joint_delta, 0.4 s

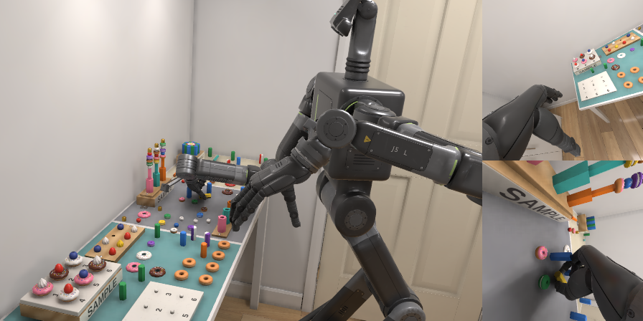R joints 22 -1 -4 77 -51 -112 49, 393 -329 814, -53 -22 -82, 33 -94 4, 6, tips 13 31 124, 15 60 126, 6 44 71, -10 40 63, -21 39 57. L joints 95 116 -79 133 87 -67 19, 276 440 1112, 0 0 -100, -100 0 0, 96, tips 15 12 123, 21 -106 124, 4 -106 125, -13 -107 122, -28 -104 102. Torso joints 367. Base. Camera 409 1195 1503, -9 -94 -33, -99 7 7

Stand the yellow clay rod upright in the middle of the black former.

R503501497526494480477494t502506499i501496499m500500496r500501497l500501497 L500500500500500500499500 B500500500
